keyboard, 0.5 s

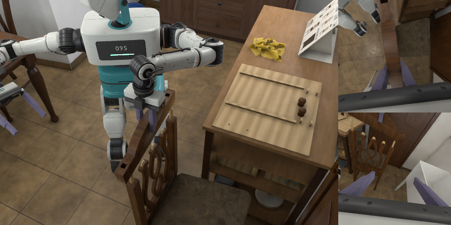R -557 845 761, 68 53 -50, -42 -27 -87, 128. L -103 822 708, -2 100 -4, 91 0 -42, 34. Base. Camera 1880, -2 73 69, 100 3 0

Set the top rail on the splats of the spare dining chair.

L> f17 i1 l1 x34
